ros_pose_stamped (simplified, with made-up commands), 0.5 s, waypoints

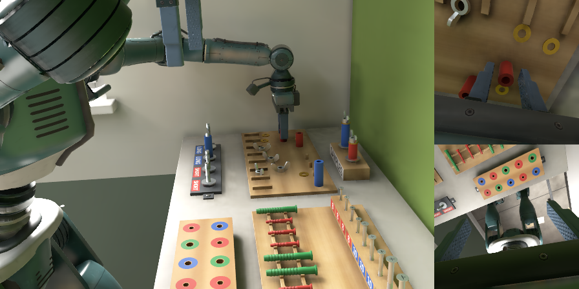R 349 -50 1229, 0 0 -100, 0 -100 0, 110. L 445 566 885, 0 0 -100, -17 98 0, 36. Base. Camera 512 -681 1333, -19 92 -36, 98 18 -7
right_pose: {position: {x: 0.3490, y: -0.0499, z: 1.2290}, orientation: {x: -1.000, y: 0.000, z: 0.000, w: 0.000}}
right_gripper: {position: 0.1100}
left_pose: {position: {x: 0.4451, y: 0.5658, z: 0.8853}, orientation: {x: -0.088, y: 0.996, z: 0.000, w: 0.001}}
left_gripper: {position: 0.0360}
base: {forward: 0.0000, left: 0.0000, turn_left: 0.000}

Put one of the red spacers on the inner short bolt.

left_pose: {position: {x: 0.4452, y: 0.5657, z: 0.8856}, orientation: {x: -0.088, y: 0.996, z: -0.001, w: 0.001}}
left_gripper: {position: 0.0000}
